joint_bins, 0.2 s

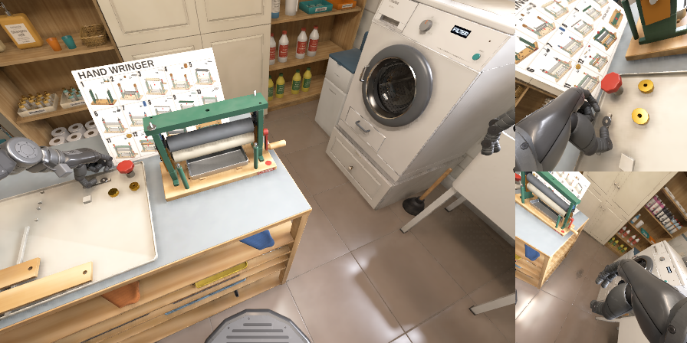R joints 101 99 -73 121 101 -77 3, 328 -405 1165, 0 0 -100, 94 35 0, 33, tips 15 23 125, 24 70 126, 6 71 126, -10 40 66, -21 39 60. L joints 66 66 -87 65 114 -36 -40, 520 490 864, 0 0 -100, -93 38 0, 19, tips 17 -23 107, 17 -71 108, 6 -44 74, -10 -40 66, -21 -39 59. Torso joints 352. Base. Head 0 50. Camera 71 0 1439, 64 0 -77, 0 -100 0

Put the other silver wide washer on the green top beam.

128 128 128 128 128 128 128 88 128 128 128 128 128 128 128 128 128 128 128 128 128 128 128 121 125 130 123 132 132 122 50 128 128 128 128 128 128 128 128 128 128 128 128 128 128 128 128 128 128 128 128 128
